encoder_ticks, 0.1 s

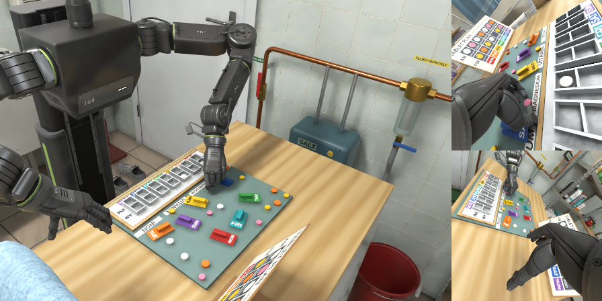R joints 118 81 -118 102 120 -61 -46, 465 -345 160, 0 0 -100, 50 87 0, 81, tips 13 -10 103, 18 89 104, 3 90 105, -11 90 102, -24 88 86. L joints 94 40 -120 115 55 -32 41, 464 61 11, 0 0 -100, -61 79 0, 8, tips 15 -24 91, 15 -54 91, 5 -36 62, -9 -34 55, -18 -32 50. Torso joints 698. Base. Camera 967 -589 699, -47 68 -57, 80 60 5
3392,2967,707,3214,3414,1351,1520,81,13,-10,103,18,89,104,3,90,105,-11,90,102,-24,88,86,3119,2508,680,3352,2670,1689,2519,8,15,-24,91,15,-54,91,5,-36,62,-9,-34,55,-18,-32,50,698,0,0,2048

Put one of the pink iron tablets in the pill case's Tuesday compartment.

3392,2967,707,3214,3414,1351,1520,81,13,-10,103,18,89,104,3,90,105,-11,90,102,-24,88,86,3116,2509,683,3355,2663,1683,2528,1,15,-29,91,15,-50,92,5,-36,62,-9,-34,54,-18,-32,50,698,0,0,2048
